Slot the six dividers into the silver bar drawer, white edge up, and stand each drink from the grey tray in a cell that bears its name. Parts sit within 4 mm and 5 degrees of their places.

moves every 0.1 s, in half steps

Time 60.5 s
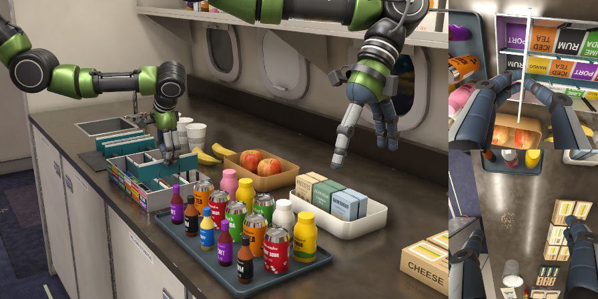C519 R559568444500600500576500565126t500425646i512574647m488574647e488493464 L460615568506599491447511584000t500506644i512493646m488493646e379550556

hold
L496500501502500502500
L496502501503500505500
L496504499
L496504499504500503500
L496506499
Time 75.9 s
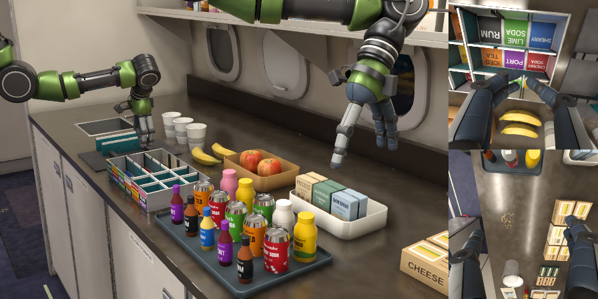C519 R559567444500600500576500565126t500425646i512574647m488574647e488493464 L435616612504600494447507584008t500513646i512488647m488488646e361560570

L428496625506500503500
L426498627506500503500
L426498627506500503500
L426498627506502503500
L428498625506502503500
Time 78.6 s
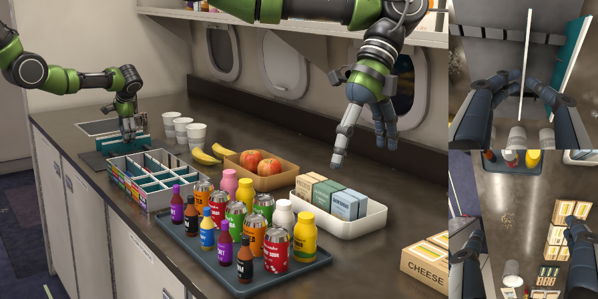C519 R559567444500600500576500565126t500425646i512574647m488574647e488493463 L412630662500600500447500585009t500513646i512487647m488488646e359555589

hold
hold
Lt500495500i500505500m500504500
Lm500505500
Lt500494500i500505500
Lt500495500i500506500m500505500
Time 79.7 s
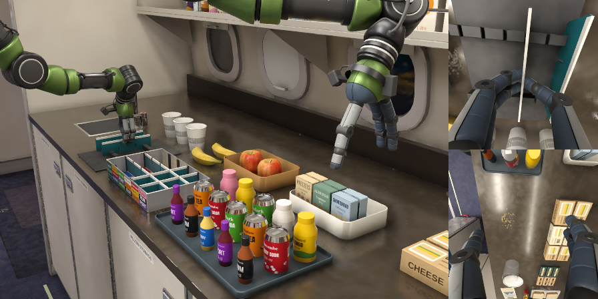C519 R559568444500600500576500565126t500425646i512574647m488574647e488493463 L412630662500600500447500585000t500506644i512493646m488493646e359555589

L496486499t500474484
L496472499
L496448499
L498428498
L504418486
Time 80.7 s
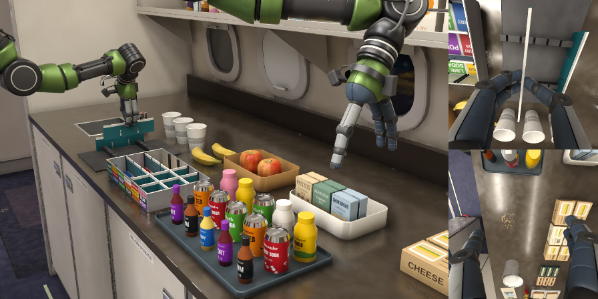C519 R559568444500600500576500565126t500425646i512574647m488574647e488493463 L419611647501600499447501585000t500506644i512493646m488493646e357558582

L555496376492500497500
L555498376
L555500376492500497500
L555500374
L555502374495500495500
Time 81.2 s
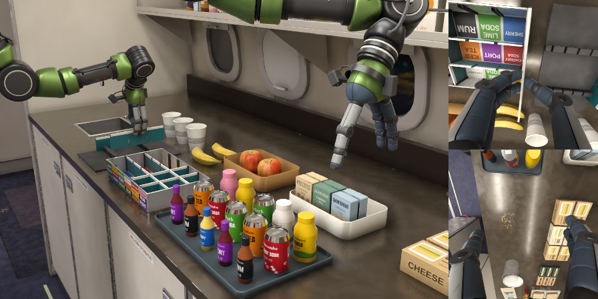C519 R559568444500600500576500565126t500425646i512574647m488574647e488493463 L431611622503600496447505585000t500506644i512493646m488493646e359560573

L555502374495500495500
L553506380493500495500
L550510388
L541514407494500497500
L530518427
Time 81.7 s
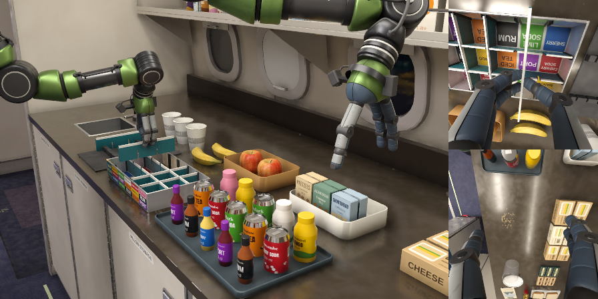C519 R559568444500600500576500565126t500425646i512574647m488574647e488493464 L441613599505600492448509585000t500506644i512493646m488493646e363559567

L518518454
L509516475
hold
L499504496
hold
hold
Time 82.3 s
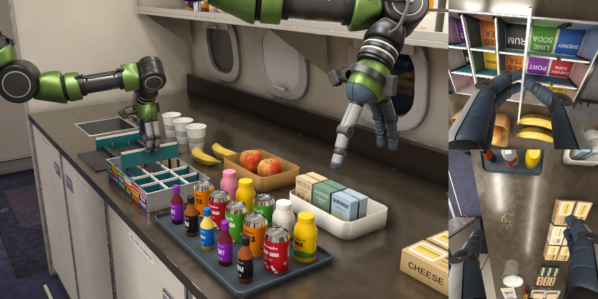C519 R559568444500600500576500565126t500425646i512574647m488574647e488493464 L443616595506599491448510585000t500506644i512493646m488493646e364559565

hold
L498500502
L498502502498498500500t500475485i500523487m500522488
L498506502
L496508501
L496510501500500500500
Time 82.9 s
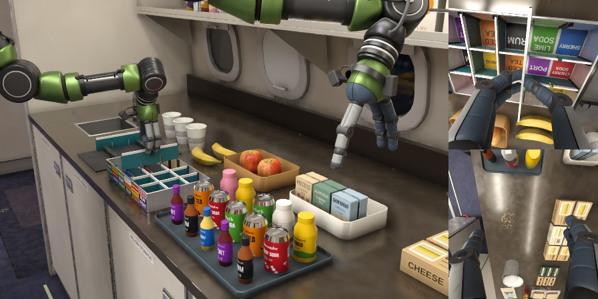C519 R559568444500600500576500565126t500425646i512574647m488574647e488493464 L443617595506599491447511584000t500506644i512493646m488493646e365558565

L496512501
L496516499
L498516500
hold
hold
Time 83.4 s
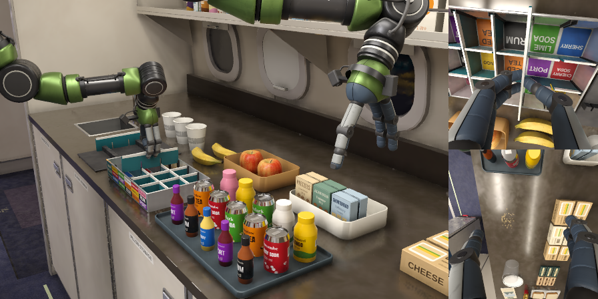C519 R559568444500600500576500565126t500425646i512574647m488574647e488493464 L444620595505599491447511584000t500506644i512493646m488493646e365558565

hold
hold
L494494499
L494486499
L494476499
L496470499
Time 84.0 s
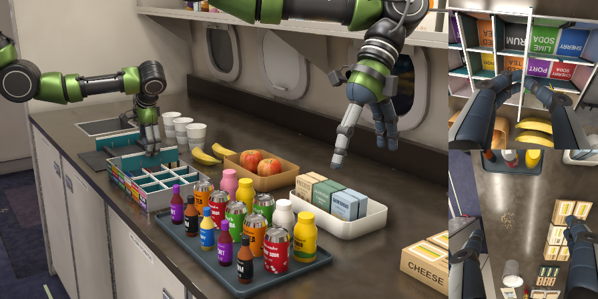C519 R559568444500600500576500565126t500425646i512574647m488574647e488493464 L443618595505599491447511584000t500506644i512493646m488493646e365558565

L498472500
L498478502
L498486502
hold
hold
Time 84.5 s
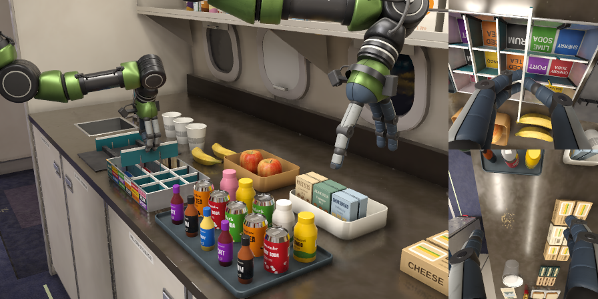C519 R559568444500600500576500565126t500425646i512574647m488574647e488493464 L443615595506599491447511584000t500506644i512493646m488493646e365558565

hold
L498504500
L498510500
L498514500
L498514500500500498500
L498514500
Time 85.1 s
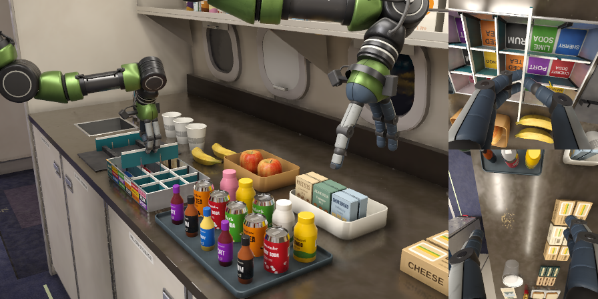C519 R559568444500600500576500565126t500425646i512574647m488574647e488493464 L443616595506599491447511584000t500506644i512493646m488493646e365558565

L496514499
L496516501
L496516501t500476486i500523487m500523487
hold
hold
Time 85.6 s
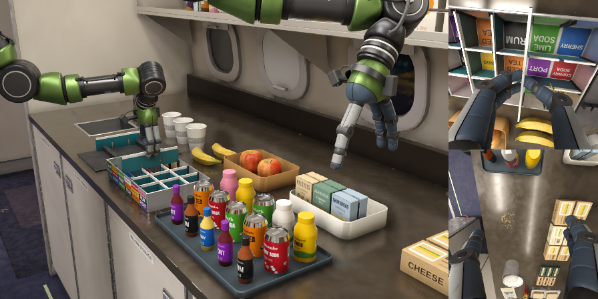C519 R559568444500600500576500565126t500425646i512574647m488574647e488493464 L443620595506599491447511584000t500507644i512493646m488493646e364559565

L498500500
hold
hold
L498508500
L496520499502500500500
L496532499
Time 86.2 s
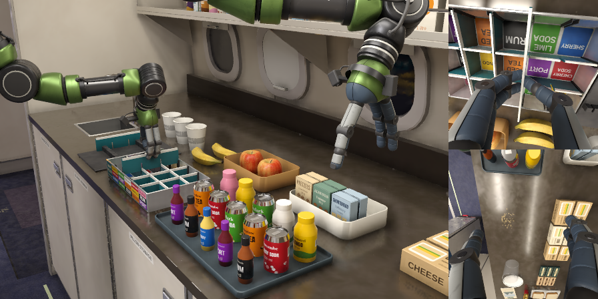C519 R559568444500600500576500565126t500425646i512574647m488574647e488493464 L443621595506599491447511584000t500507644i512493646m488493646e365558565

L498540500
L498542500
L498538500
L496530499
L496522499
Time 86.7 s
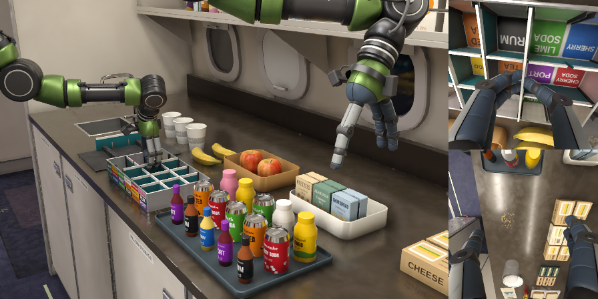C519 R559568444500600500576500565126t500425646i512574647m488574647e488493464 L444629595506600492447510584000t500507644i512493646m488493646e366558565

hold
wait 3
L496500499t500487494i500512494m500512494
L498502500t500501500i500501500m500501500
Lt500501500i500499500m500499500
Lt500502500i500497500m500497500
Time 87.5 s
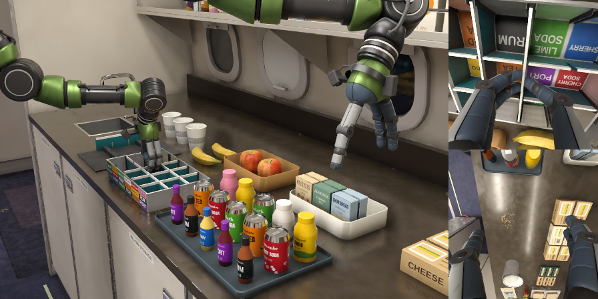C519 R559567444500600500576500565126t500425646i512574647m488574647e488493464 L444631595506599492447510584000t500508645i512492647m488492646e366558565

L496490501t500502500i500497500m500497500
L496470501
L493444507m500499500
L485428518t500502500i500499500m500499500
L469426546502500502500t500502500i500499500
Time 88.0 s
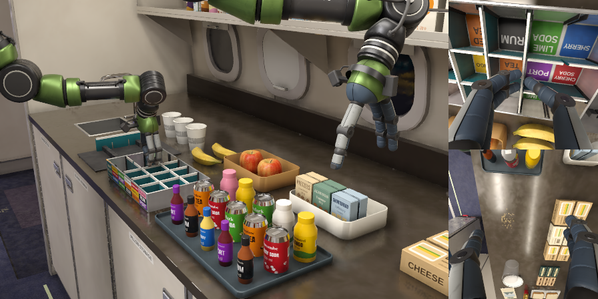C519 R559568444500600500576500565126t500425646i512574647m488574647e488493464 L443624596506599492447510584005t500511645i512489647m488489646e365558565

L453436578t500502500i500499500m500499500
L439456605504500503500i500499500
L429474620504500503500
L426486625504500503500m500499500
L426494627504500503500t500501500
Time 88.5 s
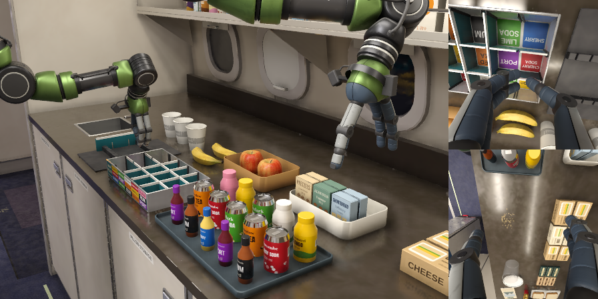C519 R559567444500600500576500565126t500425646i512574647m488574647e488493464 L432616615505600494447508584008t500513645i512488647m488488646e359560570

L424498625506500503500
L424498625506500503500
L424498625506500503500
L424498627506500503500
L426498627506500503500
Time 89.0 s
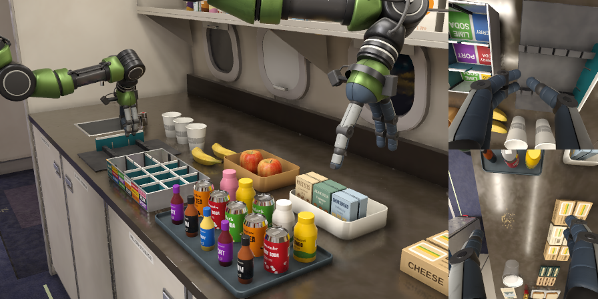C519 R559568444500600500576500565126t500425646i512574647m488574647e488493463 L418615641503600496447505585009t500514645i512488647m488487646e355560578

L426498627506500503500
L426498625506500503500
L429498620506500503500
L437498605
L448498586504500503500
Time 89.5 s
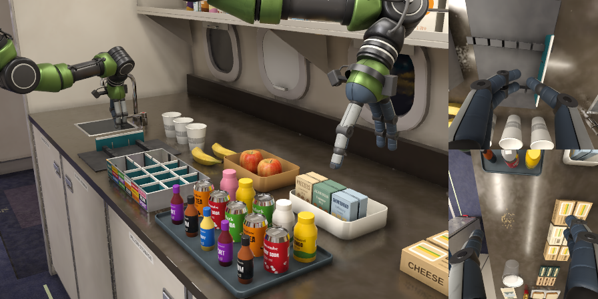C519 R559567444500600500576500565126t500425646i512574647m488574647e488493463 L404615665501600499447501585009t500514645i512488647m488487646e354558588

L462498559
L475498537
L485498518502500500500
hold
hold
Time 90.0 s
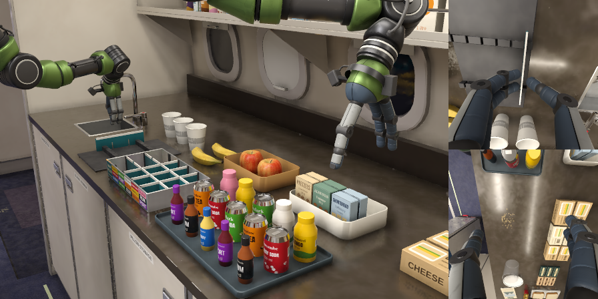C519 R559568444500600500576500565126t500425646i512574647m488574647e488493463 L400615674500600500447500585009t500514645i512488647m488487646e353556592

hold
hold
L505504505
L513512510
L518534513
L518554513
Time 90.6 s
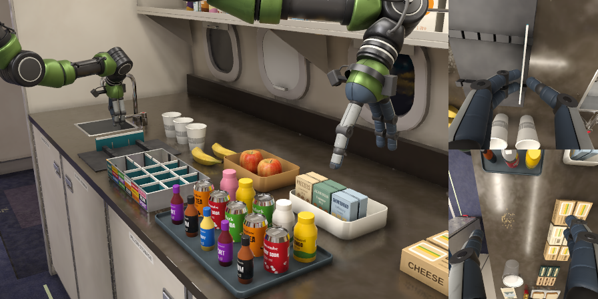C519 R559567444500600500576500565126t500425646i512574647m488574647e488493463 L402618675500600500447500585009t500514645i512488647m488487646e355555593

L511568508
L503564505
L498550500
L498532500
L496518499
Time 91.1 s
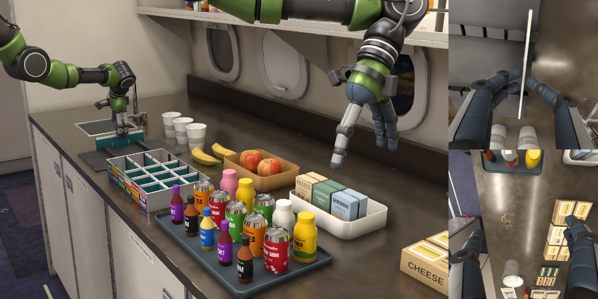C519 R559568444500600500576500565126t500425646i512574647m488574647e488493463 L403629676500600500447500585009t500514645i512488647m488487646e358552596

hold
hold
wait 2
Lt500496500i500505500m500504500
hold
Li500505500m500504500
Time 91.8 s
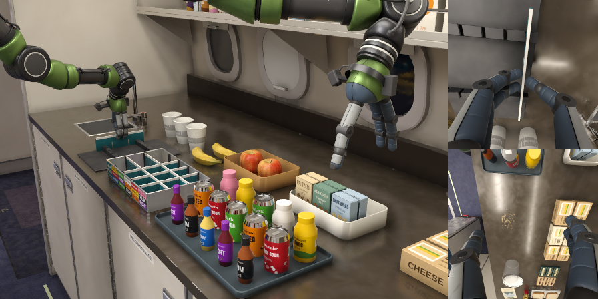C519 R559568444500600500576500565126t500425646i512574647m488574647e488493463 L403630676500600500447500585004t500511645i512491647m488490646e358552597

Lt500496501i500505500m500505500
Li500501499
Lt500499500i500502499m500501500
Lt500490494i500510495m500508496
Lt500479487i500518491m500516491
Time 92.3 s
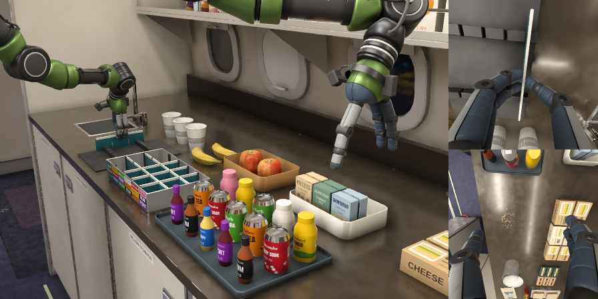C519 R559568444500600500576500565126t500425646i512574647m488574647e488493463 L403630676500600500447500585000t500509646i512493647m488492647e358552597

Lt500473481i500524487m500522487
Lt500474483m500521488
L498490500t500475484
L498478500
L498454500
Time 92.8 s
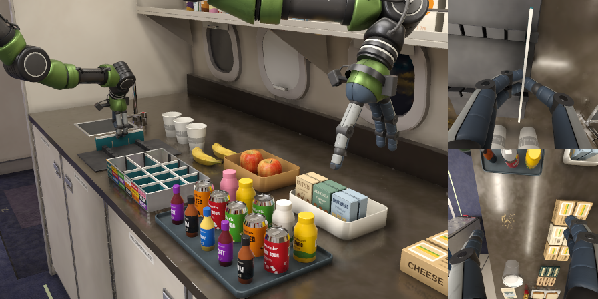C519 R559568444500600500576500565126t500425646i512574647m488574647e488493463 L403629676500600500447500585000t500507644i512493646m488493646e358552596

L496428499
L502412488
L513414465
L527430433496500497500
L543452403
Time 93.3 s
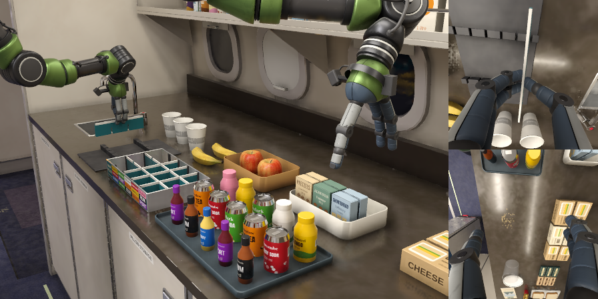C519 R559567444500600500576500565126t500425646i512574647m488574647e488493463 L405614672500600500447500585000t500507644i512493646m488493646e356555592

L555472380494500497500
L560488369494500497500
L561496363492500497500
L561500363493500495500
L561500363493500495500
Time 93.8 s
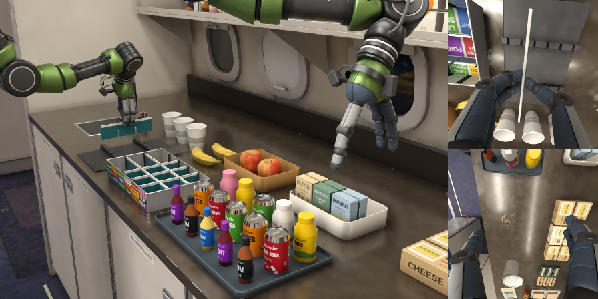C519 R559568444500600500576500565126t500425646i512574647m488574647e488493463 L417611646502600497447504585000t500507644i512493646m488493646e356559580

L561502363493500495500
L561504365492500497500
L560506367492500497500
L555512376
L547518395494500497500
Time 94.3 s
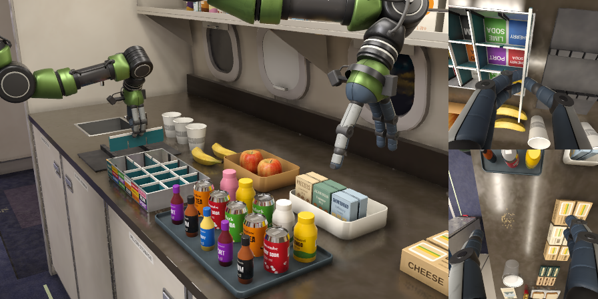C519 R559568444500600500576500565126t500425646i512574647m488574647e488493463 L430612619505600493447508584000t500507644i512493646m488493646e358560572

L533520422
L519520450496500497500
L509514475
L501510490
hold
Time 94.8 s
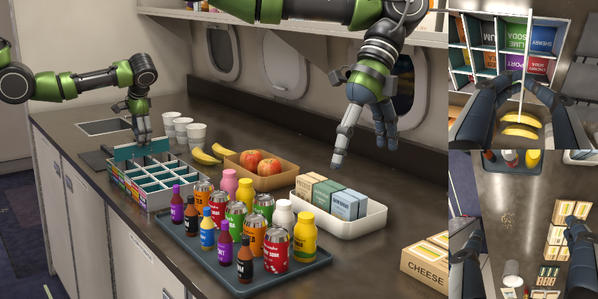C519 R559568444500600500576500565126t500425646i512574647m488574647e488493464 L435616608506599491447510584000t500507644i512493646m488493646e359560569

Lt500476485m500521488
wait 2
L496500499
L496502499
L496506499
L498508500
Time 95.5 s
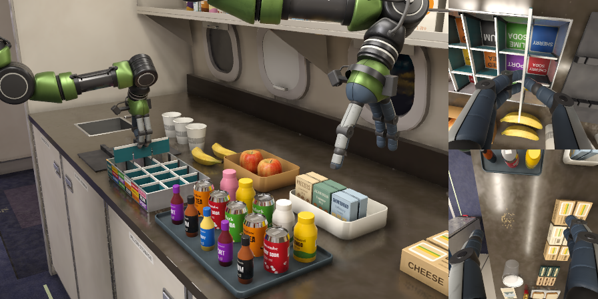C519 R559568444500600500576500565126t500425646i512574647m488574647e488493463 L435616608506599491447511584000t500507644i512494646m488493646e359560569

L498512500
L498514500
L496516499
L496516501
hold
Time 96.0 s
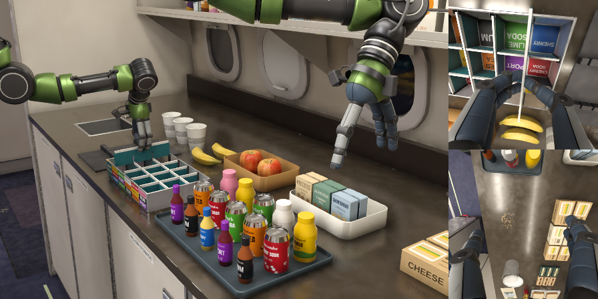C519 R559568444500600500576500565126t500425646i512574647m488574647e488493464 L435619608506599491447511584000t500507644i512494646m488493646e359560569

hold
hold
hold
L498508500500502500500
L498520500
L496532499
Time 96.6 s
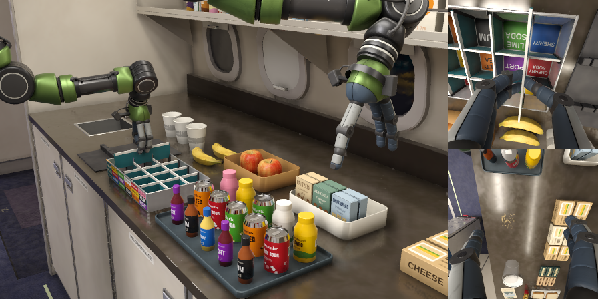C519 R559568444500600500576500565126t500425646i512574647m488574647e488493464 L435621608506599491448511584000t500507644i512494646m488493646e359560569

L496540499502500502500
L496542499
L496538499
L498530500
L498522500
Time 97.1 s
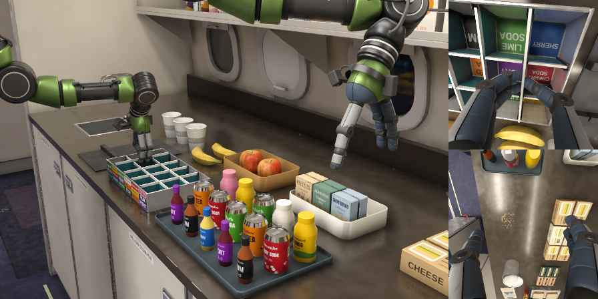C519 R559568444500600500576500565126t500425646i512574647m488574647e488493464 L435629608504600492447509585000t500507644i512494646m488494646e360560569

hold
hold
hold
hold
hold
R492498501500496500500t500508500i500492500m500492500e498516502 L496502501t500488494i500512495m500512495
